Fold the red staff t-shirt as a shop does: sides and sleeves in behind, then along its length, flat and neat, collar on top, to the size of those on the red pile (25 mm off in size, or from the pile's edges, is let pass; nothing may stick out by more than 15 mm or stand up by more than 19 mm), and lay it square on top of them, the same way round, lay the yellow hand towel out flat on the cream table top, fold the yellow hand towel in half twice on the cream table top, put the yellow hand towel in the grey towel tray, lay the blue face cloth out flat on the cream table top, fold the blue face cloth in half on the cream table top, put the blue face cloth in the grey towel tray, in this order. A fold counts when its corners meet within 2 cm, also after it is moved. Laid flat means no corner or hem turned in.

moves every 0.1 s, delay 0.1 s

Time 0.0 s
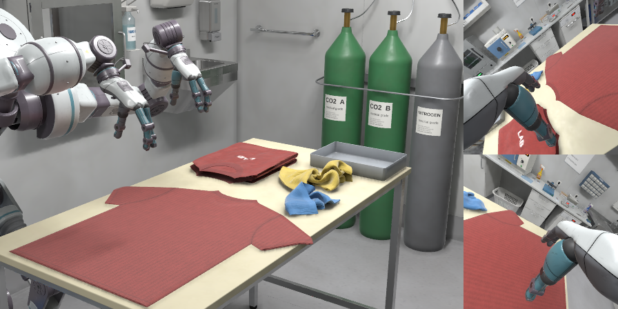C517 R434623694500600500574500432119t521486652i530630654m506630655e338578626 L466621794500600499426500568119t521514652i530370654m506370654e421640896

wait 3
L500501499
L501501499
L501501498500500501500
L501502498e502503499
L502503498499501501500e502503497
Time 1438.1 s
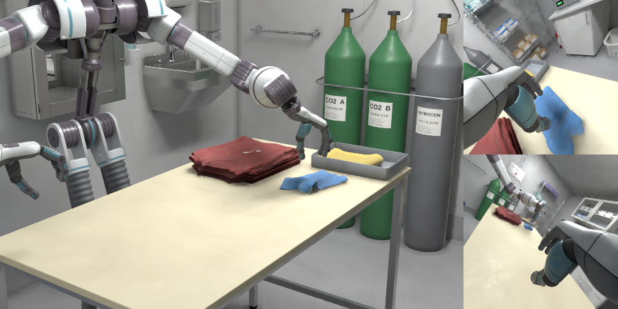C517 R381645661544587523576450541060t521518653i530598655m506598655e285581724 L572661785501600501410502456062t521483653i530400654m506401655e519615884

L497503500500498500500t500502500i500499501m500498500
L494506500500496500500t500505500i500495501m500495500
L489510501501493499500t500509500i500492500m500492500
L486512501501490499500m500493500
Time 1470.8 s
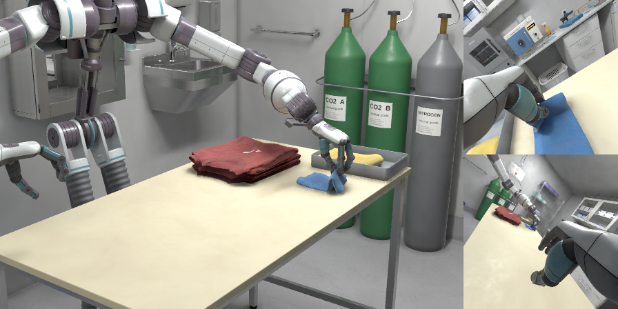C517 R381645661544587523576450541060t521518653i530598655m506598655e285581724 L594673778519597486421524556003t526459654i529434656m506437654e524608908

L500501500497500496500
L501501499496500494500
L502501499495501493500
L502502498494501492500
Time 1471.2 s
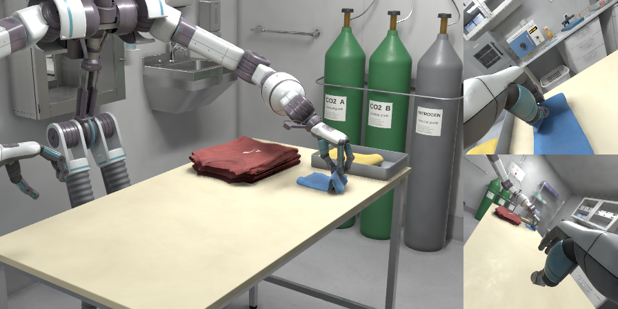C517 R381645661544587523576450541060t521518653i530598655m506598655e285581724 L594674778524596483422530555003t525459654i529434656m505437654e523611910

L502503499494500492500e493511505
L502502498495500493500t498480494
L502501498497500495500
L501505499
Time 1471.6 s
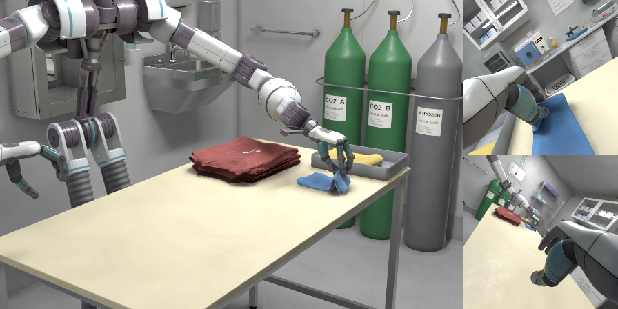C517 R381645661544587523576450541060t521518653i530598655m506598655e285580724 L596674777534591475426542553003t525459654i529434656m505437655e520615912

L502505498
L502505498500500500500
L501507499500500501500
L501508499501500501500
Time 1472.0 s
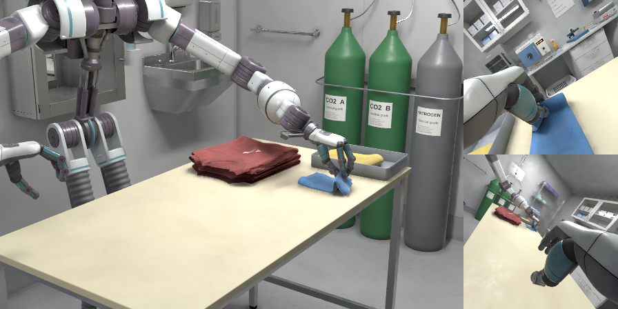C517 R381645661544587523576450541060t521518653i530598655m506598655e285581724 L597676776536590475427544553003t525459654i529434656m505437655e519617911

L501507499501500501500
L501505499501500501500
L501504500
hold
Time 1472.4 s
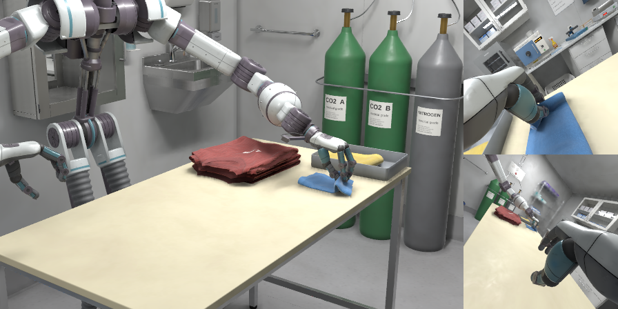C517 R381645661544587523576450541060t521518653i530598655m506598655e285581724 L597679776534591476426542553003t525459654i529434656m505437655e519617909

hold
hold
L501500500501500502500
L502501499503500505500
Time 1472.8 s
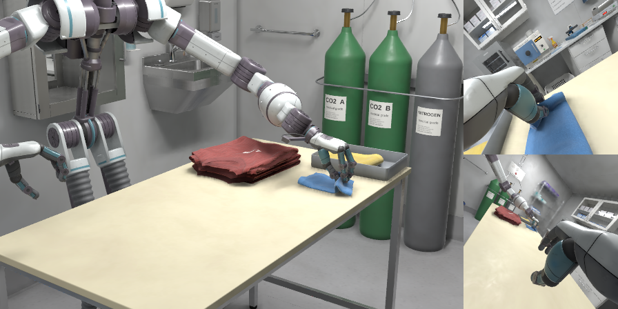C517 R381645661544587523576450541060t521518653i530598655m506598655e285581724 L597680776534591476426541553003t525459654i529434656m505437655e519617909

L503501498505500507500
L503502498507500510500
L504502497509500512500
L505501496510500513500
